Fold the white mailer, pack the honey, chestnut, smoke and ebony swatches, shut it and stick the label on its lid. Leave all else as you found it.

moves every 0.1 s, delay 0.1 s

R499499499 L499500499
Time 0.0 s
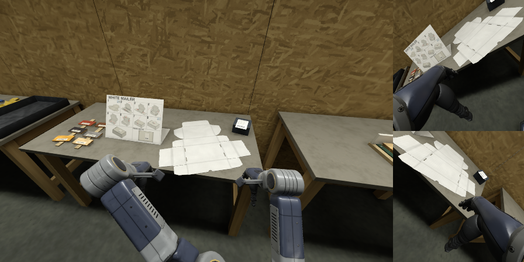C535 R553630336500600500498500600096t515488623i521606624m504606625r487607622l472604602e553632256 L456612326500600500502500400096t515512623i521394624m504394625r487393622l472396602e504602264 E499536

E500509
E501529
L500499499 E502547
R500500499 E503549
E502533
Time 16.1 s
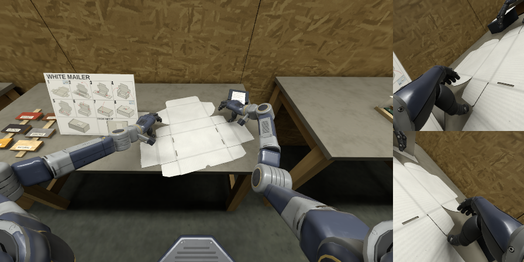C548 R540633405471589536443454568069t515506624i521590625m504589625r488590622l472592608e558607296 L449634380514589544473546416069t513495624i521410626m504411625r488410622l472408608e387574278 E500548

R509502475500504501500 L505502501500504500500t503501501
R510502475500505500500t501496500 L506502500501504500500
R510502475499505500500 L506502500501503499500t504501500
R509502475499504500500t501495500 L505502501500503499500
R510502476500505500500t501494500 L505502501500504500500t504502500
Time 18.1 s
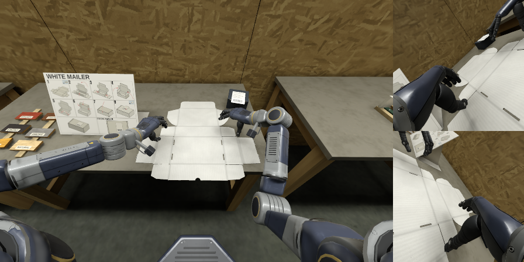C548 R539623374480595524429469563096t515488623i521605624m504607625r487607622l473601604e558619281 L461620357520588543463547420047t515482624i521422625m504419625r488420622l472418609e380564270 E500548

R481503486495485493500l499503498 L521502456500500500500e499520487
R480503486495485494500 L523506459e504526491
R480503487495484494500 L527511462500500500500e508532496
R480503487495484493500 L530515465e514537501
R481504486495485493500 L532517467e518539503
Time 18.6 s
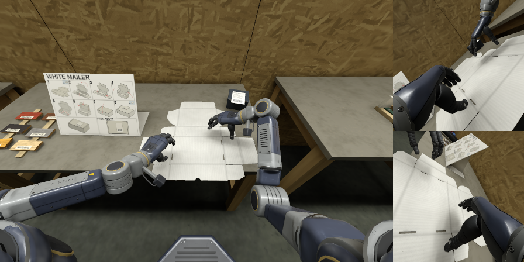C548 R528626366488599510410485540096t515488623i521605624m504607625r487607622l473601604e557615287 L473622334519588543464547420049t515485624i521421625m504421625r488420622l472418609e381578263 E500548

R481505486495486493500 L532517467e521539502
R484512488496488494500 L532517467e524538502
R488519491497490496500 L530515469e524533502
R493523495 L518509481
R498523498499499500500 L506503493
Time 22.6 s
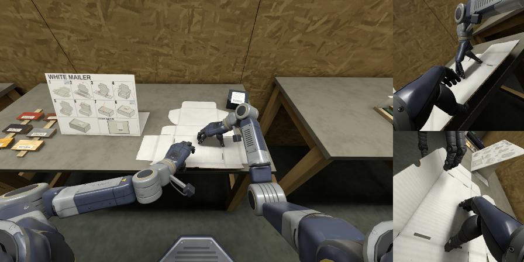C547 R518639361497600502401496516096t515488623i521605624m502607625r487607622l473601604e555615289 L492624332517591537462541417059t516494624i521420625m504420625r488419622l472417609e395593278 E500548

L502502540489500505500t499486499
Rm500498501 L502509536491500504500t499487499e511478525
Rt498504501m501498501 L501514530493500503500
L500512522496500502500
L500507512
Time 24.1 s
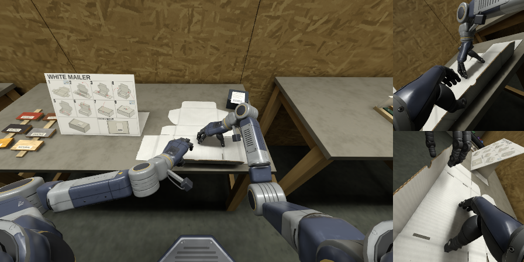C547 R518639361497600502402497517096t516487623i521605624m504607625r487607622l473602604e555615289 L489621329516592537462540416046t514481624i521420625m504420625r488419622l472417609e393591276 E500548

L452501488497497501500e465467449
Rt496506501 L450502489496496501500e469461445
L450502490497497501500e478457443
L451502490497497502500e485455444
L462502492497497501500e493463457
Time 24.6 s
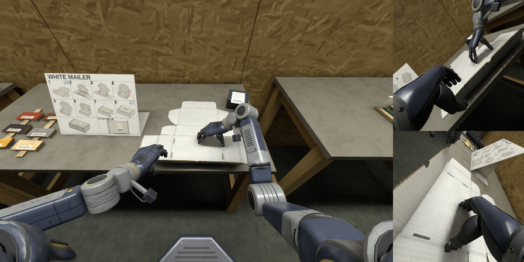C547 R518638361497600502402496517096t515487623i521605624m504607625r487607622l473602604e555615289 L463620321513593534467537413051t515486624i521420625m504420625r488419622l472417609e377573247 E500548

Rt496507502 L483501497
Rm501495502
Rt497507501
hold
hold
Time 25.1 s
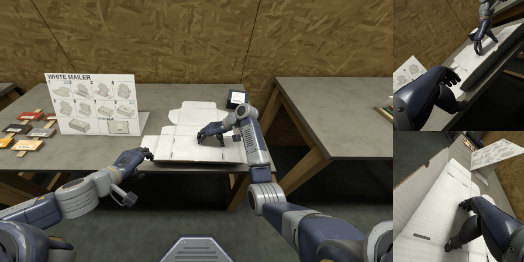C547 R518639361497600502402496517096t515487623i521605624m504607625r487607622l473602603e555615289 L453620318512594532469534411051t515486624i521420625m504420625r488419622l472417609e375563236 E500548

Rt497508502 L501501502
L501502504
Rt496506501
hold
Rm502494503 L501500502
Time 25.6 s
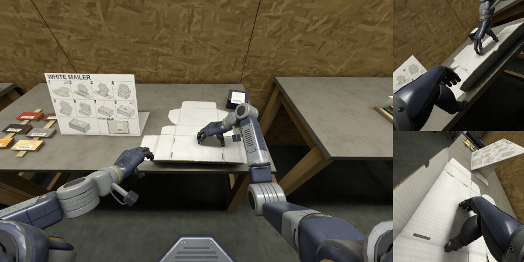C547 R518639361497600502402497517096t515487622i521605624m504607625r487607622l473602603e555615289 L453620318512594532469534411051t515486624i521420625m504420625r488419622l472417609e375564237 E500548

Rt496506501
hold
hold
hold
hold
Rm501493502
hold
hold
Rm502492502
hold
hold
hold
hold
hold
Rm501491503
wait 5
Rm502490504
hold
hold
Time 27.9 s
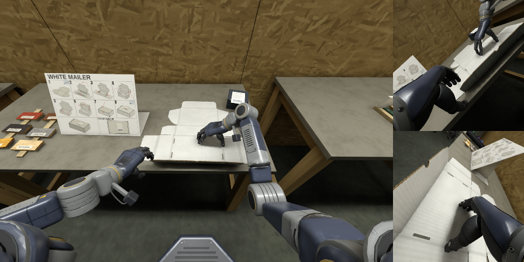C547 R518639361497600502402497517096t515487622i521605624m504607625r487607622l472603603e555615289 L453620319512594532469534411051t515486624i521420625m504420625r488419622l472417609e375564237 E500548

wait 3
Rm501490502
hold
Rt496506500
Rm502489502
hold
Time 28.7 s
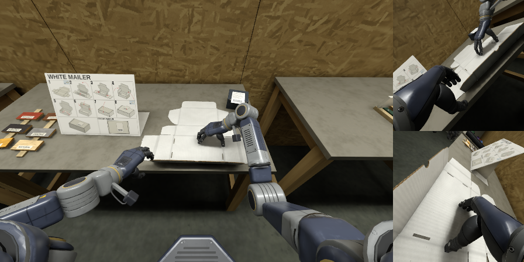C547 R518639361497600502402497517096t515487622i521605624m504607625r487607622l472603603e555615289 L453620319512594532469534411051t515486624i521420625m504420625r488419622l472417609e375564237 E500548

Rt495506501
hold
Rt497506501
Rm501489503
R502520497
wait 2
Rm501489504
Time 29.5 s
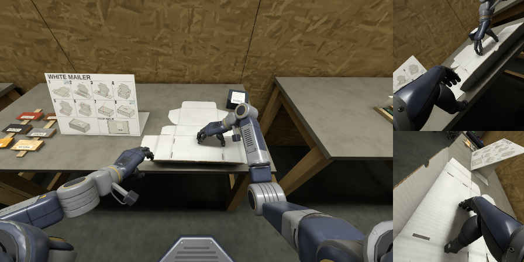C547 R518639361497600502402497517096t515486622i521605624m504607625r487607622l472603603e555615289 L453620319512594532469534411051t515486624i521420625m504420625r488419622l472417609e375564237 E500548

Rt497507501
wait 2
Rm501488503
hold
Le503510495
Le503515490
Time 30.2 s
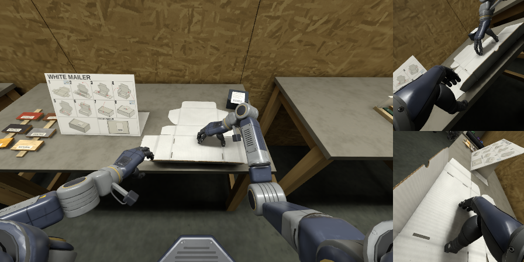C547 R518639361497600502402496517096t516487622i521605624m504607626r487607622l472603603e555615289 L453620319512594532469534411051t515486624i521420625m504420625r488419622l472417609e375564237 E500548

L500505501t500502500i500499500m500498500r500499500l500499500
L500518502500501501500e504519491
Rm501488502 L499528502500502501500
Rm501487502 L498531502
L498525506500501500500
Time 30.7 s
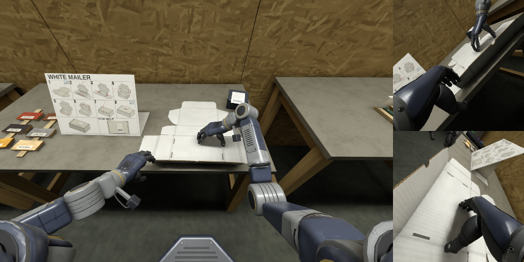C547 R518639361497600502402497517096t516486622i521605624m504607625r487607622l472603603e555615289 L453629319511594532467534412054t515488624i521419625m504418625r488418622l472416609e378574232 E500548

L498512517
L499505528497500501500m500501501
L506496535494501501500m500501501
R502521497 L512490533492500503500e496477564
L519488529490500504500e504474568
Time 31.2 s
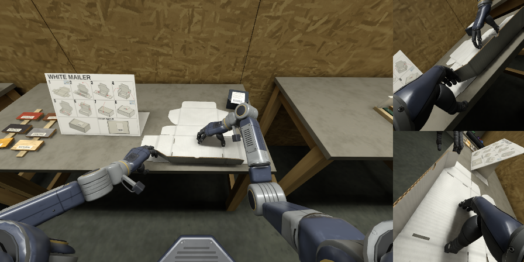C547 R518639361497600502402497517096t516486622i521605624m504606625r487607622l472603603e555615289 L453632330511595528466530411054t515488624i521419625m504420625r488418622l472416609e377574244 E500548

Rm501488503 L526490524490500504500e511473567
L532495519492500504500
L534499510
L533501498501500499500i500498500
L530503488506500498500e510532506
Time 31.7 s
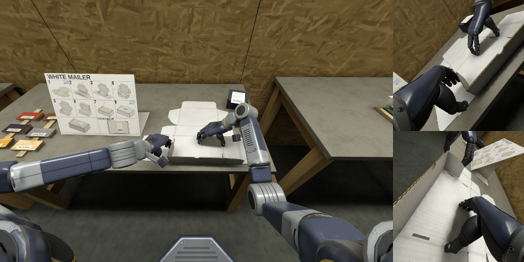C547 R518639361497600502402497517096t516486622i521605624m504607625r487607622l472603603e555615289 L468628339506599516465517408054t515488624i521419625m504419625r488418622l472416609e383566276 E500548

L525506479510500497500e506541490
R502520496m501487504 L520509473511500496500e505546476
L515512471511500495500e504543467
L511511476508501496500e504531470
L506506488504501499500e502516484
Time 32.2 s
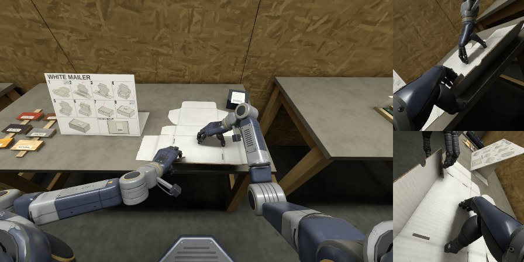C547 R518638361497600502402496517096t515487622i521605624m504607626r487607622l472603603e555615289 L479632326513593533467536413055t515488624i521417625m504419625r488418622l472416609e387588269 E500548

Rm501487503 L502502498i501501501e501504496
Li501502501e500499500
L499499507498500501500i501502500
L494494519493500502500
Rm501487502 L488490529490500504500i500502500
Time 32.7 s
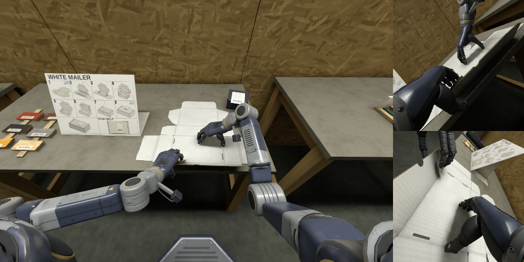C547 R518639361497600502402496517096t515487622i521605624m504607626r487607622l472603603e555615289 L480632326513594533466535413054t515488624i522418626m504419625r488418622l472416609e388591266 E500548

L484489530489500505500i500501500e494454531
L479490525489500504500i499500500e492451520
L474490514491500503500e488456502
L471490503494500502500e486462488
L470488496
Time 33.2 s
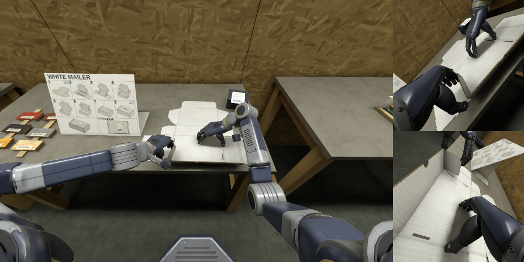C547 R518639361497600502402497517096t515487622i521605624m504607625r487607622l472603603e555615289 L467626337506599515464516408054t515488624i521419626m504419625r488418622l472416609e384568277 E500548

L475480493
Rm501486503 L484466494
L492464497e497457488
L498480499e502475496
hold
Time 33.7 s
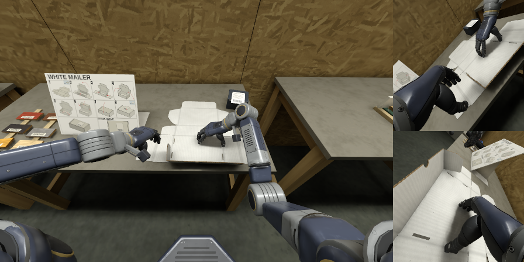C547 R518639361497600502402497517096t515487622i521605624m504607625r487607622l472603603e555615289 L457612334505599514464515408054t515488624i521419626m504419625r488418622l472416609e378548266 E500548

L501501502499500500500
hold
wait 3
L501501500
hold
hold
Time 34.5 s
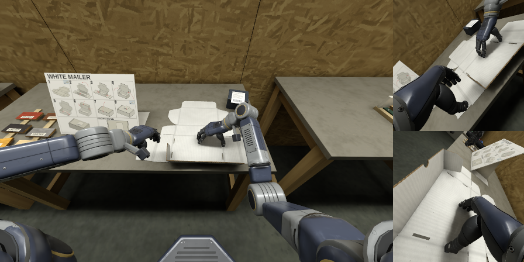C547 R518638361497600502402497517096t515487622i521605624m504607625r487607622l472603603e555615289 L457611334505599513464514408054t515488624i521419626m504419625r488418622l472416609e378546266 E500548

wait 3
Li500499500
Lt500503501i500495501m500506498r500502500
Lt500510502i498487501m500519487r500517494l501508500
Lt500518500i496481499m501531470r501535477l504530492
Lt500519498i495482497m502529458r502536458l506543472
Lt500514497m502517468r503523457l505533456
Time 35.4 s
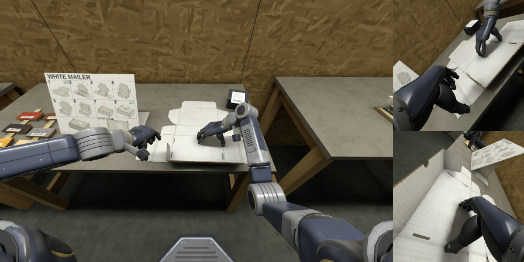C547 R518638361497600502402497517096t515487622i521605624m504607625r487607622l472603603e555615289 L457611334505599513464514408063t515502625i518402626m505446603r488446606l475438606e378546266 E500548

Lm501505484l502514462
Rm502485504 Lm501502493l500500481
Lt500501500m500500495r500500494l501500494
Lm500500496r500499495l501500496
hold
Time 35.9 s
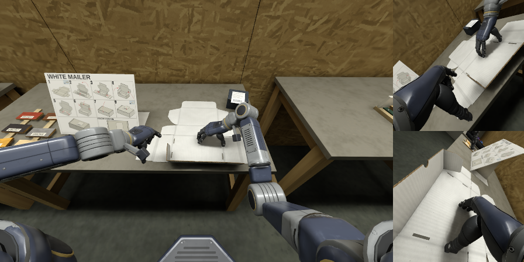C547 R518638361497600502402496517096t515487622i521605624m504607626r487607622l472603603e555615289 L457611334505599513464514408072t515513623i515395624m506457576r490460569l479461562e378546266 E500548

Rm501485503
L501502506499502501500t500493502i499513502
L501505515498507502500t500488501i499517498
Rm501485502 L500508523497511502500i500515496
L499508525497512503500t500490499i500512487e508492516
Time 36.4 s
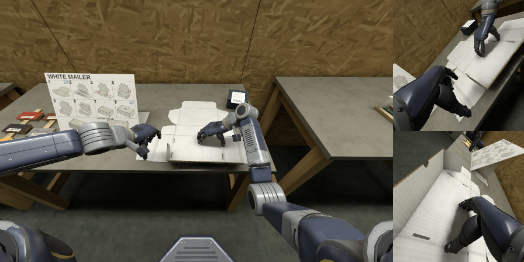C547 R518638361497600502402496517096t515487622i521605624m504607626r487607622l472603603e555615289 L457613338504599511458512410055t515503625i515410624m506456575r490460566l479461559e380543268 E500548

L500507525498512503500t500491495i501511485e508500517
L500508525497511502500t500488488i501510488
L499508525497511502500t501488484i502510495
L500507525498512503500t501490487i500502499
L501507524498512503500t501489493i500504500
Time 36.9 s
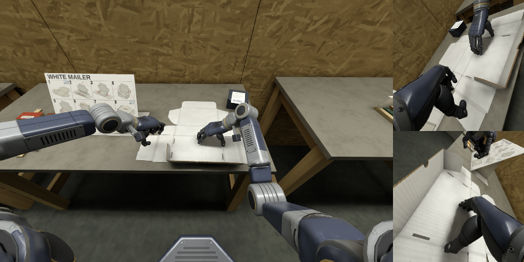C547 R518639361497600502402497517096t515486622i521605624m504606625r487607622l472603603e555615289 L456617351501600504438504421029t516486611i517427608m506456575r490460566l479461559e384542278 E500548

L500508524497512503500t500498500i501504499m500500499r500500499e509519518
L500508524497512503500t500500499i500503500r499500500e512518520
L500508524497512503500t500498499e513518519
L500508524498512503500e515517520
L500509524498512503500m500500501
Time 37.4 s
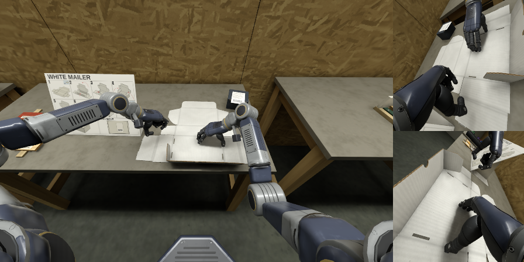C547 R518638361497600502402497517096t515486622i521605624m504606625r487607622l472603603e555614289 L455621364496600499422496437021t516479606i517430608m506456574r490460566l479461559e390552288 E500548

L501512524497512503500t500498500i500502499r501500500
Rm501486503 L500516524497511504500t501499500i500499500
L500519524498511505500i500499500
L500523524498510506500
L500527522497509506500
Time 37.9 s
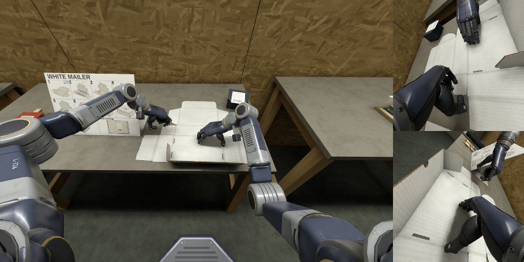C547 R518638361497600502402497517096t515486622i521605624m504606625r487607622l472603603e555615289 L455629376489599495411488457018t517476606i517430608m506456575r490460566l479461559e403562301 E500548

L500529522498509506500e542512522
L500524517499507505500
L500512508
L499503503500501501500
hold
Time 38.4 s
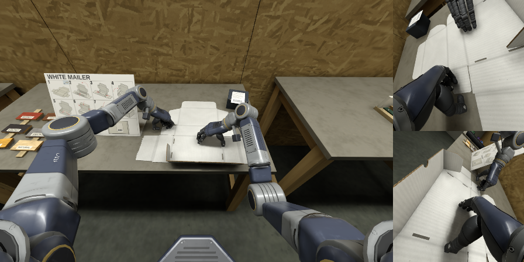C547 R518639360497600502402497517096t516486622i521605624m504607625r487607622l472603603e555615288 L454640384481598493407480468018t517476606i517430608m506456575r491460566l479461559e420568310 E500548

hold
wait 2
L500500500
hold
L500500500
hold
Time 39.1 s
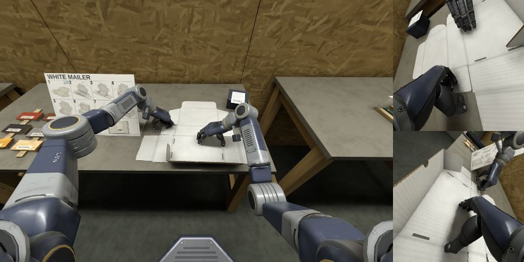C547 R518639360497600502402497517096t516486622i521605624m504607625r487607622l472603603e555615289 L454640384480598493407479468018t517476606i517430608m506456575r491460566l479461559e421568310 E500548

hold
Rm501485503
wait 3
Li503505502m499503496
Li503507499m499501493
Li503509496m499501493
Li502509495m500501494
Li502508495m500502496
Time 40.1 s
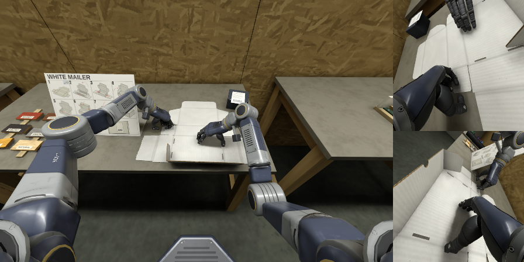C547 R518639360497600502402497517096t516486622i521605624m504607625r487607622l472603603e555615289 L454640384480598493407479468014t517476606i520437607m505458568r491460566l479461559e420568310 E500548

Li501508494
Li500508494
Li500507494
Li500506493
Li499506493
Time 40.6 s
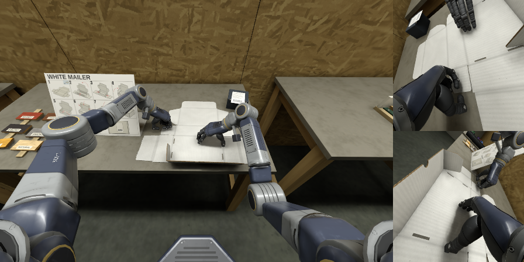C547 R518639360497600502402497517096t516486622i521605624m504607625r487607622l472603603e555615289 L454640384480598493407479468007t517477606i522450598m505460564r491460566l479461559e420568310 E500548

Li498505493
Li500505493
Li500505493
Li500504493
Rt496506501 Li500503492
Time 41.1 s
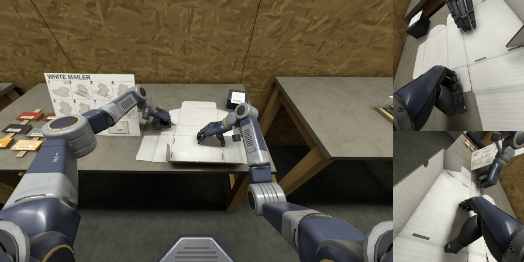C547 R518639360497600502402497517096t516486622i521605624m504607625r487607622l472603603e555615289 L454640384480598493407479468003t517477606i521458586m505460564r491460566l479461559e420568310 E500548

Li500503492
Li500503493
Rm500485503 Li499503494
Li499503496
hold
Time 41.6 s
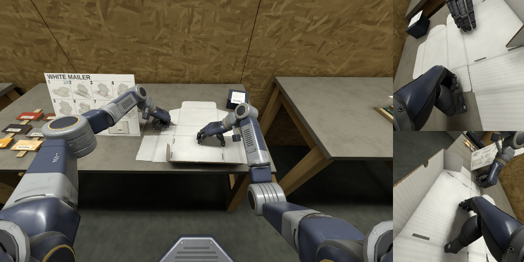C547 R518639360497600502402497517096t515486622i521605624m504606625r487607622l472603603e555615288 L454640384480598493407479468000t517477606i520463574m505460564r491460566l479461559e420568310 E500548

Li500501499
hold
hold
hold
Rm501485503
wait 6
Rm501486503
hold
hold
hold
hold
hold
Rt497506501
hold
Rm502486503
hold
hold
hold
L502509501
R502520496 L504515501
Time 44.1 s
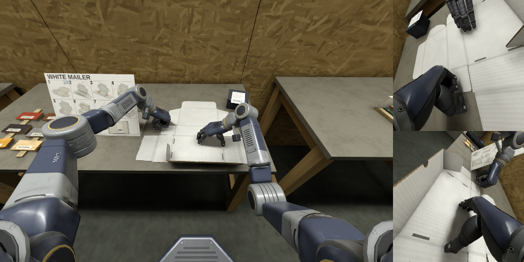C547 R518639361497600502402497517096t516486622i521605624m504606625r487607622l472603603e555615288 L454640384480598493407479468000t517477606i520465572m505460564r491460566l479461559e420568310 E500548

Rm501486503 L509511501
L512502501
L512491500
L513481500
L515477500
